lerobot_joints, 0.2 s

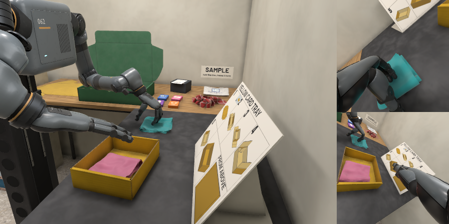R joints 101 122 -124 117 136 -34 -61, 436 -428 181, 10 8 -99, 74 66 13, 28, tips 58 103 74, 33 143 97, 6 153 101, -22 144 97. L joints -6 26 -36 120 -5 -74 43, 448 142 25, -7 0 -100, -100 1 7, 63, tips 11 20 118, 25 -60 124, 6 -60 125, -14 -68 121. Torso joints 705. Base. Camera 680 -813 444, -14 92 -35, 99 16 1
{"right_j1.pos": 100.8, "right_j2.pos": 121.8, "right_j3.pos": -124.4, "right_j4.pos": 117.0, "right_j5.pos": 136.2, "right_j6.pos": -34.0, "right_j7.pos": -61.5, "right_grip.pos": 29, "right_thumb_x.pos": 58.1, "right_thumb_y.pos": 103.1, "right_thumb_z.pos": 73.7, "right_index_x.pos": 33.3, "right_index_y.pos": 142.7, "right_index_z.pos": 96.6, "right_middle_x.pos": 5.6, "right_middle_y.pos": 152.7, "right_middle_z.pos": 101.4, "right_ring_x.pos": -21.9, "right_ring_y.pos": 144.3, "right_ring_z.pos": 96.9, "left_j1.pos": -6.0, "left_j2.pos": 25.9, "left_j3.pos": -36.1, "left_j4.pos": 119.9, "left_j5.pos": -4.5, "left_j6.pos": -73.9, "left_j7.pos": 42.6, "left_grip.pos": 66, "left_thumb_x.pos": 11.0, "left_thumb_y.pos": 19.8, "left_thumb_z.pos": 118.4, "left_index_x.pos": 24.7, "left_index_y.pos": -59.8, "left_index_z.pos": 124.3, "left_middle_x.pos": 5.6, "left_middle_y.pos": -60.4, "left_middle_z.pos": 124.9, "left_ring_x.pos": -14.5, "left_ring_y.pos": -68.3, "left_ring_z.pos": 121.1, "t1.pos": 705.3, "forward.pos": 0.0, "left.pos": 0.0, "turn_left.pos": 0.0}

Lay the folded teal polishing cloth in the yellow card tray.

{"right_j1.pos": 100.8, "right_j2.pos": 121.8, "right_j3.pos": -124.4, "right_j4.pos": 117.0, "right_j5.pos": 136.2, "right_j6.pos": -34.0, "right_j7.pos": -61.5, "right_grip.pos": 29, "right_thumb_x.pos": 58.1, "right_thumb_y.pos": 103.1, "right_thumb_z.pos": 73.6, "right_index_x.pos": 33.1, "right_index_y.pos": 142.3, "right_index_z.pos": 96.8, "right_middle_x.pos": 5.6, "right_middle_y.pos": 152.2, "right_middle_z.pos": 101.9, "right_ring_x.pos": -22.1, "right_ring_y.pos": 144.3, "right_ring_z.pos": 96.8, "left_j1.pos": -6.3, "left_j2.pos": 26.0, "left_j3.pos": -36.3, "left_j4.pos": 119.6, "left_j5.pos": -5.1, "left_j6.pos": -73.2, "left_j7.pos": 42.8, "left_grip.pos": 66, "left_thumb_x.pos": 11.2, "left_thumb_y.pos": 19.2, "left_thumb_z.pos": 119.1, "left_index_x.pos": 24.8, "left_index_y.pos": -59.9, "left_index_z.pos": 124.3, "left_middle_x.pos": 5.6, "left_middle_y.pos": -60.2, "left_middle_z.pos": 124.8, "left_ring_x.pos": -14.9, "left_ring_y.pos": -68.2, "left_ring_z.pos": 121.1, "t1.pos": 705.3, "forward.pos": -0.1, "left.pos": 0.0, "turn_left.pos": 0.0}
